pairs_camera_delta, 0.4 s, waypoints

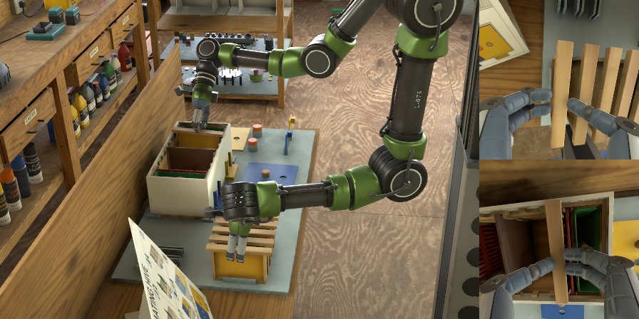R -125 -85 2063, -13 89 44, 16 -42 89, 10, tips 0 -14 129, 12 14 131, -12 14 131. L -2 215 1619, -7 76 64, 18 -62 76, 20, tips 0 19 129, 12 -18 131, -12 -18 131. Base. Camera 1089, -4 -87 -49

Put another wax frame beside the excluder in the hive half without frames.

R: position x=+2 y=+4 z=+3 rotation rx=-0.6 ry=+1.3 rz=-2.3 grip=-10 thumb thumb_x=+0 thumb_y=+8 thumb_z=-4 index index_x=+0 index_y=-8 index_z=-5 middle middle_x=+0 middle_y=-4 middle_z=-1 | L: position x=+0 y=+0 z=+0 grip=+1 thumb thumb_x=+0 thumb_y=+1 thumb_z=+1 index index_x=+0 index_y=+0 index_z=+0 middle middle_x=+0 middle_y=+0 middle_z=+0 | base forward=+0 left=+0 turn_left=+0.0
